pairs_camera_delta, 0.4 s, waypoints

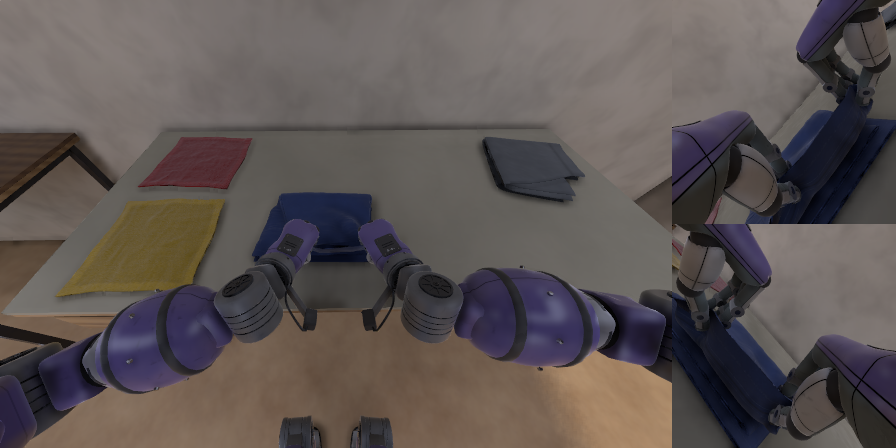R 71 45 503, 0 14 99, -37 -92 13, 0, tips 17 39 124, 22 54 127, 3 48 126, -13 47 122. L -61 46 503, 0 14 99, -37 92 -13, 0, tips 18 -37 124, 23 -54 127, 4 -50 127, -13 -47 121. Base. Head 0 52. Camera 1264, 0 -62 -78

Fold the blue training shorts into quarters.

R: position x=+1 y=+28 z=+5 rotation rx=+4.5 ry=-0.1 rz=+0.0 thumb thumb_x=+4 thumb_y=+38 thumb_z=-21 index index_x=-4 index_y=-30 index_z=-15 middle middle_x=+3 middle_y=-13 middle_z=-8 ring ring_x=+0 ring_y=+0 ring_z=+0 | L: position x=-1 y=+28 z=+5 rotation rx=+4.6 ry=-0.1 rz=+0.1 thumb thumb_x=+3 thumb_y=-41 thumb_z=-23 index index_x=-5 index_y=+31 index_z=-16 middle middle_x=+1 middle_y=+15 middle_z=-8 ring ring_x=+0 ring_y=+0 ring_z=+0
